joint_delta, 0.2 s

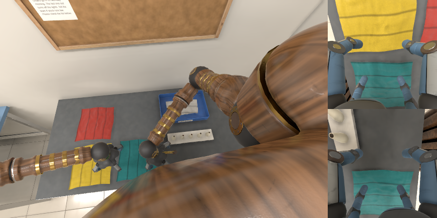R joints 29 52 -141 121 38 -84 6, 209 -63 915, -7 -16 -98, -34 93 -13, 139, tips 0 -79 179, 79 0 179, 0 79 179, -79 0 179. L joints 51 66 -147 123 30 -74 -61, 342 221 915, 8 15 -98, 94 33 13, 139, tips 0 80 179, 79 0 179, 0 -79 179, -79 0 179. Torso joints 637. Base. Head -28 64. Camera 91 -27 1860, 38 -20 -90, -46 -89 0

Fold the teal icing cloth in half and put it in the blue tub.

R500491490474490521493501t500500500i500500500m500500500r500500500 L527467500472481496466501t500500500i500500500m500500500r500500500 B500500500
